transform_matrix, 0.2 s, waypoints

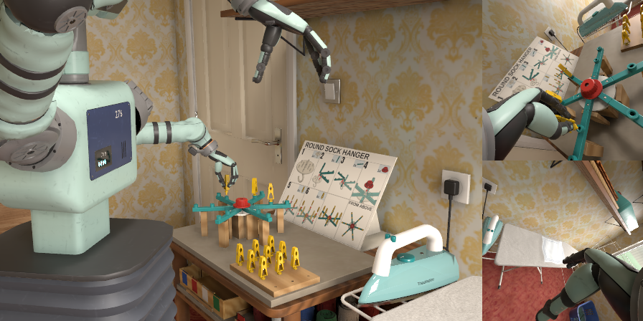R 452 -146 538, 0 0 -100, 100 0 0, 81, tips 13 -10 103, 18 89 104, 3 90 105. L 159 626 164, 0 0 -100, -99 -16 0, 4, tips 12 -31 104, 17 -47 105, 3 -48 105. Base. Camera 534 -905 567, -20 96 -20, 98 20 -3
right matrix: -0.001 1.000 0.000 0.452 1.000 0.001 0.000 -0.146 0.000 0.000 -1.000 0.538; gripper: 0.081; thumb: 0.013 -0.010 0.103; index: 0.018 0.089 0.104; middle: 0.003 0.090 0.105
left matrix: 0.160 -0.987 0.004 0.159 -0.987 -0.160 -0.003 0.626 0.003 -0.004 -1.000 0.164; gripper: 0.004; thumb: 0.012 -0.031 0.104; index: 0.017 -0.047 0.105; middle: 0.003 -0.048 0.105
base: 0.000 0.000 0.000

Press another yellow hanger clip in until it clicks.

right matrix: -0.001 1.000 -0.002 0.453 1.000 0.001 0.001 -0.147 0.001 -0.002 -1.000 0.538
left matrix: 0.211 -0.977 0.004 0.159 -0.977 -0.211 -0.004 0.626 0.004 -0.003 -1.000 0.149; gripper: 0.000; thumb: 0.013 -0.045 0.098; index: 0.017 -0.039 0.101; middle: 0.004 -0.041 0.102
